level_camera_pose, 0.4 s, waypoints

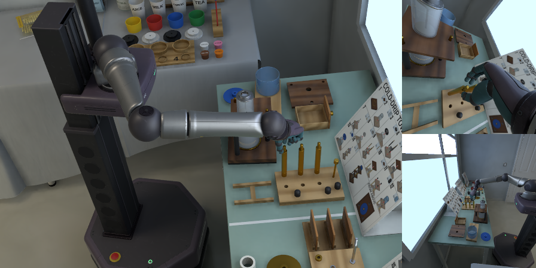R 133 1322 1201, 0 100 0, 52 0 85, 27, tips 15 25 125, 24 67 125, 6 68 125, -10 40 66, -22 39 60. Base. Camera 1490, -7 72 69, 99 10 0
R533830550500600500552500585027t500500500i500500500m500500500r500500500l500500500 B500500500

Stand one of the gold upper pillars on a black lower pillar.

R533838550500600500552500585027
